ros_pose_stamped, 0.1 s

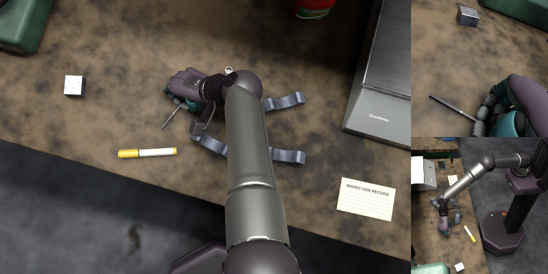R 639 331 -5, -21 8 -97, 33 94 0, 0, tips 18 37 105, 19 52 107, 6 43 68, -10 40 60, -21 39 54. Camera 472 223 864, 12 3 -99, 28 -96 1
pose: {position: {x: 0.6391, y: 0.3308, z: -0.0053}, orientation: {x: -0.166, y: -0.979, z: -0.021, w: 0.113}}
gripper: {position: 0.0000}
thumb: {thumb_x: 0.0177, thumb_y: 0.0365, thumb_z: 0.1053}
index: {index_x: 0.0191, index_y: 0.0521, index_z: 0.1071}
middle: {middle_x: 0.0064, middle_y: 0.0435, middle_z: 0.0678}
ring: {ring_x: -0.0097, ring_y: 0.0398, ring_z: 0.0599}
little: {little_x: -0.0212, little_y: 0.0393, little_z: 0.0543}

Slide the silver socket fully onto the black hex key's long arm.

pose: {position: {x: 0.6386, y: 0.3302, z: -0.0054}, orientation: {x: -0.166, y: -0.979, z: -0.020, w: 0.114}}
gripper: {position: 0.0003}
thumb: {thumb_x: 0.0187, thumb_y: 0.0460, thumb_z: 0.1013}
index: {index_x: 0.0211, index_y: 0.0431, index_z: 0.1021}
middle: {middle_x: 0.0064, middle_y: 0.0440, middle_z: 0.0660}
ring: {ring_x: -0.0099, ring_y: 0.0400, ring_z: 0.0595}
little: {little_x: -0.0208, little_y: 0.0402, little_z: 0.0530}
